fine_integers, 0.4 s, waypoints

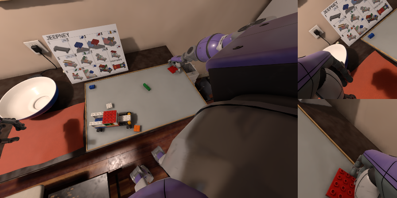R 436 -573 13, 0 0 -100, 100 -9 -1, 38, tips 15 11 112, 15 83 113, 6 44 74, -10 40 66. L 515 302 176, 0 0 -100, -86 50 0, 24, tips 15 -27 124, 24 -67 126, 7 -66 125, -10 -40 66. Base. Head -41 61. Camera 120 -43 584, 37 -32 -87, -66 -75 0
43618,-57276,1345,-23193,-21101,13,3753,1493,1064,11199,1477,8267,11288,632,4366,7437,-1005,3991,6576,51529,30234,17589,-15621,27234,26,2446,1464,-2723,12444,2392,-6701,12560,673,-6637,12521,-1004,-4014,6618,0,0,0,-7164,10647

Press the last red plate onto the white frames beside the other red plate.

43653,-57207,1411,-23212,-21140,-29,1986,1540,1553,11423,1582,7682,11326,632,4366,7137,-1005,4041,6326,51509,30283,17621,-15624,27231,21,2442,1454,-2728,12446,2395,-6705,12558,727,-6698,12518,-1005,-4006,6618,10,6,0,-7161,10645
